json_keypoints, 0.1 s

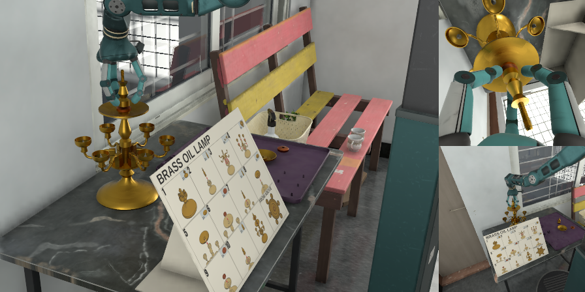R 553 271 270, -24 12 -96, -86 43 27, 38, tips 0 -27 153, 23 13 153, -23 14 152. Base. Camera -355 1245 718, 49 -77 -40, -84 -55 3
{"arm": {"points": [582.5, 256.1, 385.8, 578.2, 258.2, 262.5, 528.7, 283.1, 278.1], "thumb": [0.0, -27.2, 152.6], "index": [23.4, 13.5, 152.7], "middle": [-23.4, 13.5, 152.0]}, "base": [0.0, 0.0, 0.000]}

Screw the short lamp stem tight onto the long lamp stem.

{"arm": {"points": [586.4, 271.9, 385.8, 581.3, 271.7, 262.5, 526.0, 270.0, 278.2], "thumb": [0.0, -26.4, 152.0], "index": [23.0, 13.7, 152.2], "middle": [-22.7, 13.2, 152.0]}, "base": [-0.1, 0.0, 0.000]}
